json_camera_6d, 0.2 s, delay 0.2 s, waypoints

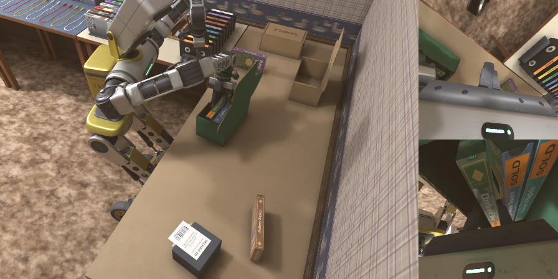R 39 -146 1342, -18 91 38, 86 33 -38, 37. L -46 -381 1385, -1 56 83, -9 -83 55, 0. Base. Camera 1009, 4 -66 -75
{"right": {"position": [0.039, -0.146, 1.342], "rotation": [0.475, -0.263, 0.840, 0.862, 0.333, -0.383], "gripper": 0.037}, "left": {"position": [-0.046, -0.381, 1.385], "rotation": [-0.996, 0.069, -0.053, -0.087, -0.829, 0.553], "gripper": 0.000}, "base": [0.000, 0.000, 0.000]}

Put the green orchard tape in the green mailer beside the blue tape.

{"right": {"position": [0.039, -0.153, 1.335], "rotation": [0.475, -0.269, 0.838, 0.862, 0.333, -0.381], "gripper": 0.037}, "left": {"position": [-0.045, -0.381, 1.386], "rotation": [-0.996, 0.067, -0.054, -0.086, -0.830, 0.552], "gripper": 0.000}, "base": [0.000, 0.000, 0.000]}
